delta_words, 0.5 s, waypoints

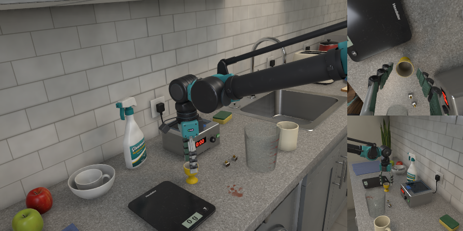R 15 489 799, 0 100 0, -17 0 99, 68. Camera 564, -3 37 93, 100 8 0

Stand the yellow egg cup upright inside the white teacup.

R right 0 tipaway 0 close 24
